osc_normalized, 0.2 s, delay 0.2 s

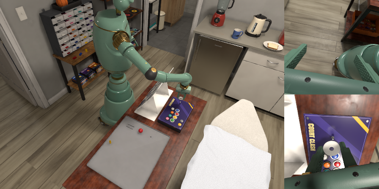R 506 -444 857, -1 0 -100, 91 -40 -1, 37. L 209 352 867, 49 -42 -77, -65 -76 0, 110. Base. Camera 7 -1426 1930, 12 70 -71, 99 -14 3

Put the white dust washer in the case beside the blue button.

[-0.002, -0.002, -0.009, 0.000, 0.000, 0.000, 0.52, 0.000, 0.000, 0.000, 0.000, 0.000, 0.000, -1.00, 0.000, 0.000, 0.000]
